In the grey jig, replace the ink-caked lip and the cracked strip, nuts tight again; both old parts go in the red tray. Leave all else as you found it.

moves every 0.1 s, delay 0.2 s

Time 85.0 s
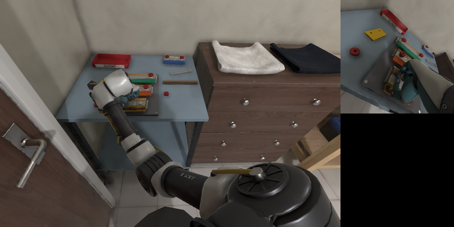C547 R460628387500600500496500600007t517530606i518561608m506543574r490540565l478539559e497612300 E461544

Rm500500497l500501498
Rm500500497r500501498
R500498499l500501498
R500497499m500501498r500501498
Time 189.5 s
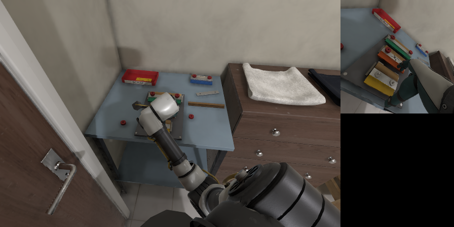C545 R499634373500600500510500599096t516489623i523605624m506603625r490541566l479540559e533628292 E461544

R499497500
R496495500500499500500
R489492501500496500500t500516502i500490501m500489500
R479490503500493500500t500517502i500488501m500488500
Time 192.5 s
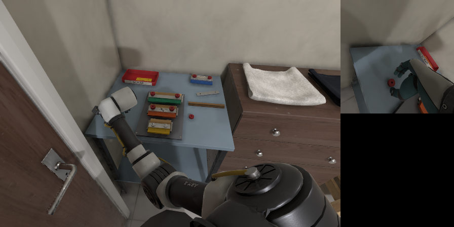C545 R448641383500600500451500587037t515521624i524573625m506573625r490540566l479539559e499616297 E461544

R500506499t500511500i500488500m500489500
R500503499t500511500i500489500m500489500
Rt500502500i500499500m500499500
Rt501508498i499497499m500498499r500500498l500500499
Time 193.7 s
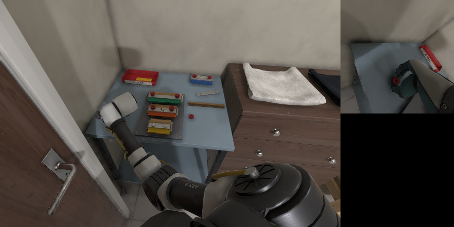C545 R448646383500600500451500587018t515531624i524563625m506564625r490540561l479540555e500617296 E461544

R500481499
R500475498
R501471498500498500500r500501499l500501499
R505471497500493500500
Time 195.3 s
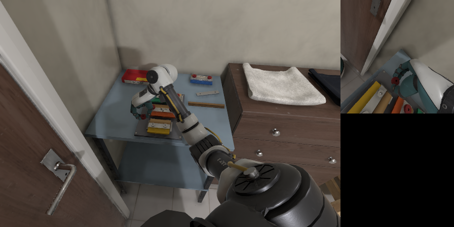C545 R477628376501600500402501480018t515531624i524563625m506564625r490542556l478542551e536610320 E461544

R511501497500487500500
R504500497500494500500
R501499498
hold
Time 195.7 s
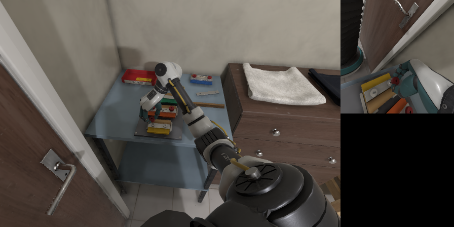C545 R485630374500600500416500446018t515531624i524563625m506564625r490542556l478542551e539606323 E461544

hold
hold
R500501499
R500504498
R500506498
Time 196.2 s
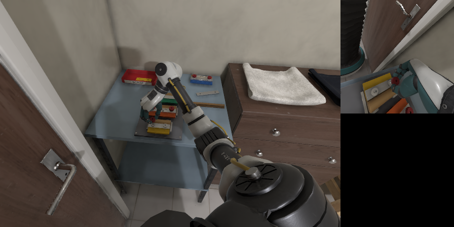C545 R485630374500600500416500445018t515531624i524563625m506564625r490542556l478542551e539606324 E461544

R500506498
R500505499
R500504499
R500503499
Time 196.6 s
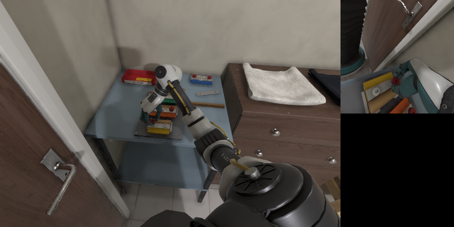C545 R485633374500600500416500445018t515531624i524563625m506564625r490542556l478542551e538607323 E461544

R500501498
R500500498
hold
hold
hold
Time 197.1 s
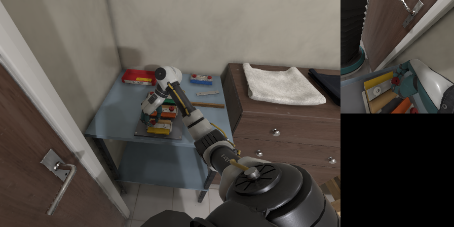C545 R486635374500600500416500445018t515530624i524563625m506563625r490542556l478542551e538608322 E461544

hold
R500499499500522499500
R500499499500544499500
R501499498500553500500
R501499499500554501500
R500499499500554501500
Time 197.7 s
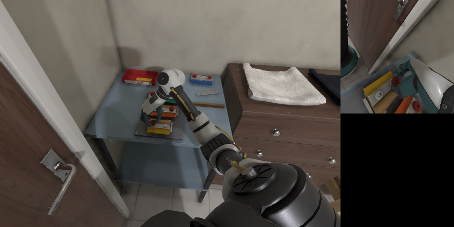C545 R486635374501600500404501473018t515531624i524563625m506563625r490542556l478542551e546610319 E461544

R499499499501553500500
R499499499501551500500
R499499499501550500500
R499499500500550499500t503518494i499492498r500501500
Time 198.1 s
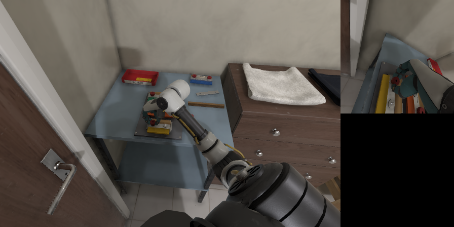C545 R485635374500600499413500549018t515531624i524563625m506564625r490542556l478542551e551619307 E461544

R500499500500551499500
R500499500500552499500
R500499499500554499500
R500500499500554499500
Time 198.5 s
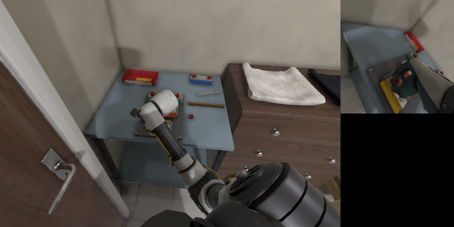C545 R486635374499600499467500595018t515530624i524563625m507563625r490543556l478542551e530627294 E461544

R500500499500554499500
R500499499500552498500
R500499500500549498500t502516495m499493497
R500499499500536499500t501507498i499497499m500497499
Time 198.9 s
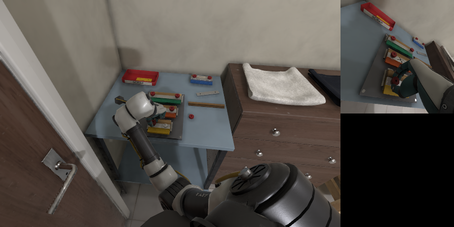C545 R486635374499600499544501590018t516530624i524563625m507563625r490543556l478542551e510624290 E461544

R501499499500518500500t500499500i500501500m500501500
R501499499500491500500t500498500i500503500m500503500
R500499499500464500500t500497500i500505500m500505500
R500499498500450500500t500494500i500508500m500507500r500499502l500499501
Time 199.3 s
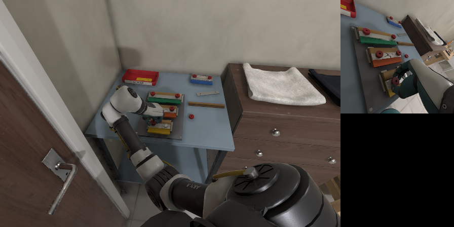C545 R486635374500600500583500556020t515529624i524563625m506564625r490543556l478542551e502618296 E461544

R500498498501447500500t500493500r500500504l501498505
R500498499501447500500t500496500r500499504l500499504
R500498499500446500500t500499500r500497504l501498504
R500497499500447501500m500501500r500497504l501498503
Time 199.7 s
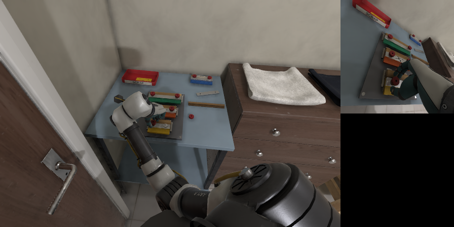C545 R486635374500600499533500594033t515523624i524571625m506570625r490542558l478541552e511625289 E461544

R499497499500449501500i499500500r500499505l501499503
R499498498500451501500
R499498498500451501500l500500501
R500498498499450500500m500500501l500500501
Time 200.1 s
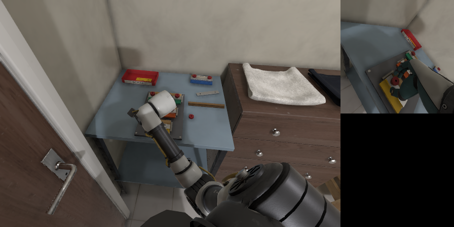C545 R486635374501600500457500590035t515521624i524572625m506572625r490540564l479538557e533627295 E461544

R500498499499449500500
R499498500499448501500l500501501
R500498500499447501500
R500497500499446501500t500509500i500492500m500490500
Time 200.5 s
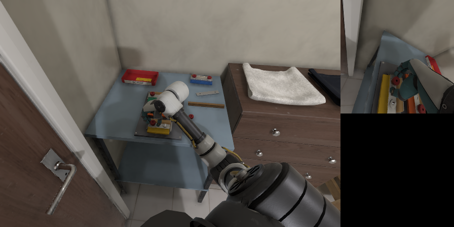C545 R485635374501600500407501537036t515521624i523572625m506572625r490540566l478539559e552618308 E461544

R500497500499446501500t500511500i500489500m500488500
R499497499500455501500t500501500i501500500m500499499
R499497498500475500500t500505498i500500499m500499498r500500499l501500499
Rt501513496i499496498m500496497r500500497l501500497
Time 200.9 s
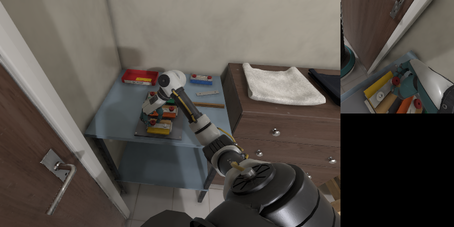C545 R485635374500600500408500460022t515528624i524565625m506565626r490540566l478539559e543609320 E461544

Rt501519495i499492498m499492497
Rt501515495r500500497l501500497
Rt501515495i499491498m500491497r500500497
R500499499500510500500m500490497l500500498
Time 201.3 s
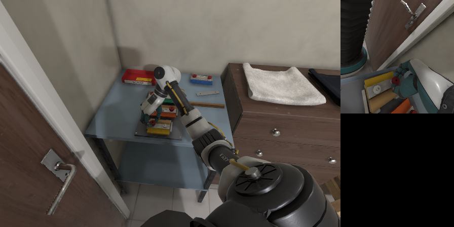C545 R486635373500600500420500441019t515531623i524565625m506565624r490540563l479539557e537607323 E461544

R500499499500531500500r500500497l500500498
R501498499500547500500t502516495m500491497l500500498
R501498498501553500500m500492497r500501497l500501498
R500499498501554500500
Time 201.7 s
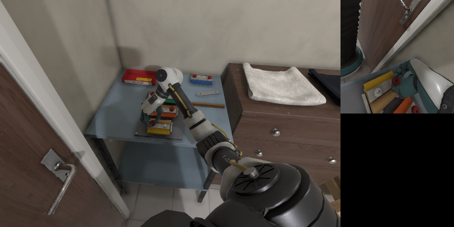C545 R486635374500600500409500459018t515531623i524564625m506564624r490540560l479539554e543609320 E461544

R499499499500554500500
R498499499500554500500t503516495r500501499l500501499
R499499499501552500500
R499498499501549499500
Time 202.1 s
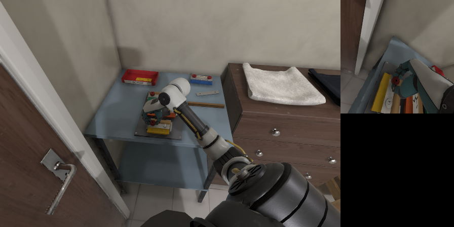C545 R485635374500600499406500535018t515531623i524564625m506564625r490541558l478540552e553617309 E461544

R499498499500549499500r500501499l500501499
R499499499500549499500
R500499499500551499500
R500499499500552499500
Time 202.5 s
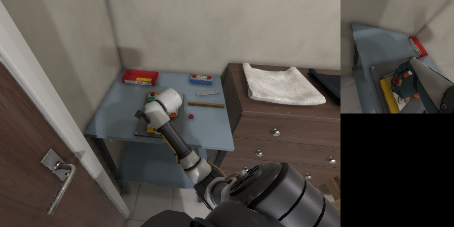C545 R486635374499600500455500589018t515531623i524564625m506563624r490542557l478542551e535627295 E461544

R499499499500553498500
R499499499500553498500
R500498500500552499500
R500498500500547500500t501513496i499495498m500494498
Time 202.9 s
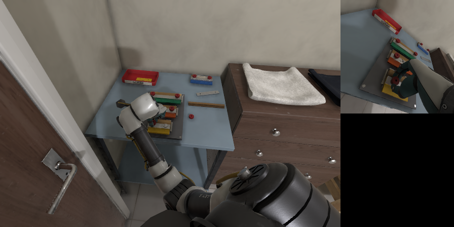C545 R486635374499600500530500595018t516530624i524564625m506563624r490542556l478542551e513625289 E461544

R500498499500532500500t500505499i500498500m500498500
R500498499500511499500t500499500i500502500m500501500
R500499499499482500500t501497500i500504500m500503500
R500499499499458500500t501496500i500506500m500505500
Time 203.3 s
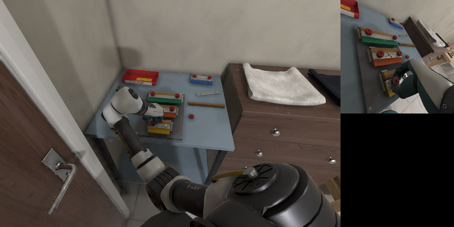C545 R486635374500600500582500558019t515530624i524564625m506563625r490542556l478542551e502619295 E461544

R501498498500448500500t501494500i500505500m500508500r500500503l501498502
R501498498501447500500t500495500i500504500m500506500r500499504l500499503
R500498499500447501500m500503500r500498507l501498505
R499498499500446500500i500501501l500499503
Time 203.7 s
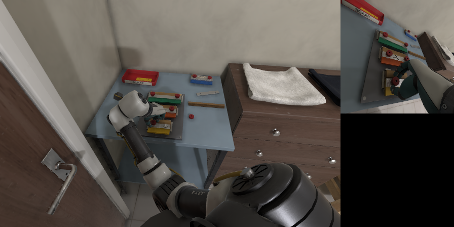C545 R486635374500600499546501589029t516525624i524569625m506569625r490542557l478542551e509624290 E461544

R499498499500448500500i500501501r500499505l501498503
R499499499500450501500r500500502l501499503
R500499499500451501500t499500501r500500502
R500498498500450501500
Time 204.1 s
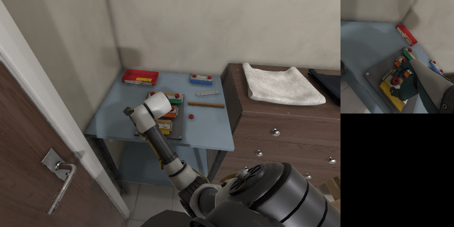C545 R486635374501600500469500595035t516522624i524572625m506572625r490540564l479539556e529627293 E461544

R500498498499450501500l500500501
R500498499499449500500
R499498500499448500500
R499498500499446500500t500503500i500498500
